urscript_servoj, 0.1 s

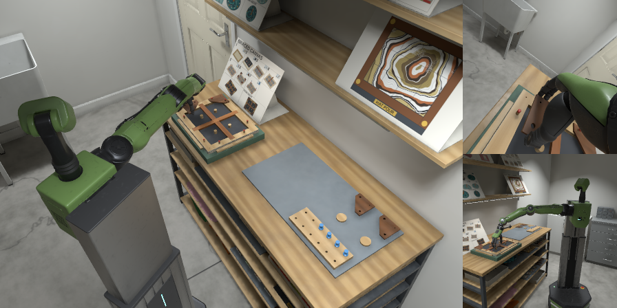R joints -57 94 35 40 115, 302 -789 115, 0 0 -100, 91 -42 0, 79, tips 15 1 124, 24 94 126, 7 94 125, -10 43 56. Torso joints 742. Base. Camera -791 361 1294, 43 -58 -70, -83 -55 -6
servoj([-0.9888, 1.6485, 0.6057, 0.7068, 2.0057])
rq_move(46)
set_thumb([0.015, 0.001, 0.124])
set_index([0.024, 0.094, 0.126])
set_middle([0.007, 0.094, 0.125])
set_ring([-0.010, 0.043, 0.056])
set_torso([0.742])
set_base([0.000, 0.000, 0.0000])

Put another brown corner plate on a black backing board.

servoj([-0.9838, 1.6465, 0.5835, 0.7334, 2.0037])
rq_move(85)
set_thumb([0.016, 0.013, 0.125])
set_index([0.024, 0.089, 0.127])
set_middle([0.006, 0.089, 0.125])
set_torso([0.737])
set_base([0.016, 0.000, 0.0557])
